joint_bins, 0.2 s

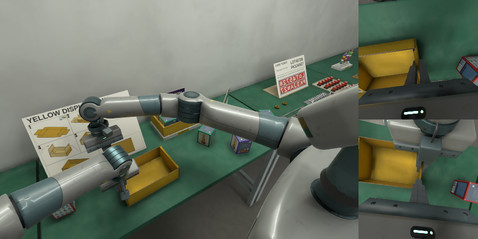R joints 88 -9 -82 50 -83 100 -110, 634 140 891, -24 4 -97, 17 98 0, 0. L joints 97 40 -107 124 -113 72 -101, 580 154 838, 34 -6 -94, 17 98 0, 8. Torso joints 613. Base. Camera 114 292 1503, 56 -56 -61, -70 -71 0

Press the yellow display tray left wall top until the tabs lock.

125 126 126 125 126 125 126 1 128 128 128 128 128 128 128 15 128 128 128 128
